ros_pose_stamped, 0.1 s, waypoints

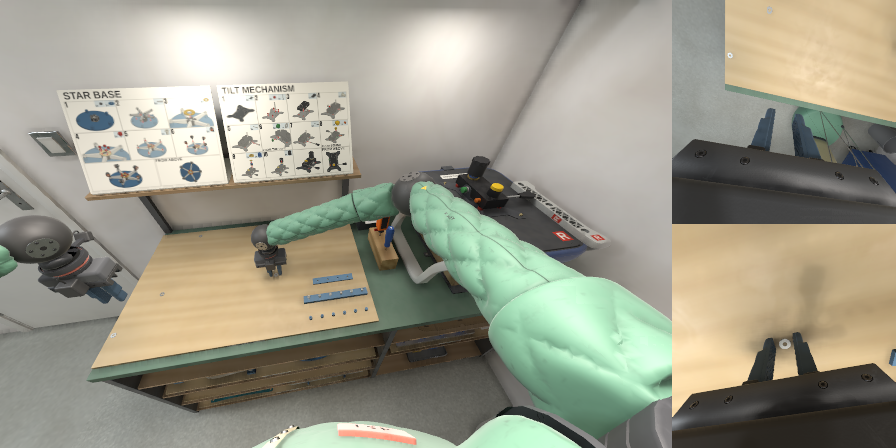R 692 187 764, 0 0 -100, 6 -100 0, 25. L 477 517 1020, 0 0 -100, 7 -100 0, 26. Base. Head -6 43. Camera 144 0 1533, 72 -8 -69, -10 -99 1
right_pose: {position: {x: 0.6918, y: 0.1870, z: 0.7640}, orientation: {x: 1.000, y: 0.031, z: -0.001, w: 0.001}}
right_gripper: {position: 0.0255}
left_pose: {position: {x: 0.4766, y: 0.5166, z: 1.0203}, orientation: {x: 0.999, y: 0.034, z: 0.000, w: 0.001}}
left_gripper: {position: 0.0255}
base: {forward: 0.0000, left: 0.0000, turn_left: 0.000}
head: {pan: -0.100, tilt: 0.749}

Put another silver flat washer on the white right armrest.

right_pose: {position: {x: 0.6915, y: 0.1871, z: 0.7585}, orientation: {x: 1.000, y: 0.031, z: 0.003, w: 0.000}}
right_gripper: {position: 0.0256}
left_pose: {position: {x: 0.4765, y: 0.5166, z: 1.0203}, orientation: {x: 0.999, y: 0.035, z: -0.001, w: -0.001}}
base: {forward: 0.0000, left: 0.0003, turn_left: 0.000}
head: {pan: -0.107, tilt: 0.747}
